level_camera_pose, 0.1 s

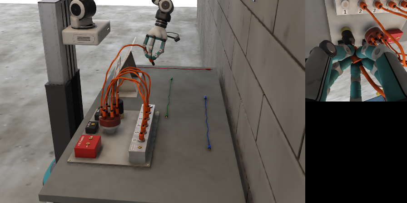R -3 509 1615, -28 91 -29, -78 -40 -48, 19, tips 0 -18 146, 13 -4 146, 10 14 146, -11 14 146, -15 -5 146. Base. Camera 832, 0 42 91, 100 0 0
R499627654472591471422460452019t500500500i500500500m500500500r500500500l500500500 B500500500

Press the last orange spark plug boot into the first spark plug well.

R500640649461584463431446451005t500505498i493503496m495494496r505494496l506502497
